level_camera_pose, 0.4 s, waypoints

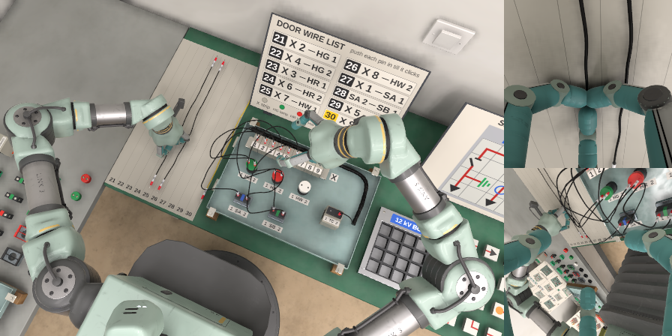R 96 855 286, -50 84 22, 4 27 -96, 78, tips 0 -47 146, 41 24 146, -41 23 147. L -246 1196 415, 1 100 0, 100 -1 4, 3, tips 0 6 134, 6 -5 134, -13 -8 132. Base. Camera 1196, 0 96 27, 100 0 0
R524714321450584522504527404078t500500500i500500500m500500500 L439799354501600500600499504003t500500500i500500500m500500500 B500500500

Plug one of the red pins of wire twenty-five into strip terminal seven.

R524713322449583522504527404079 L438797354500600500600500505000t500495496i494505495m505503498
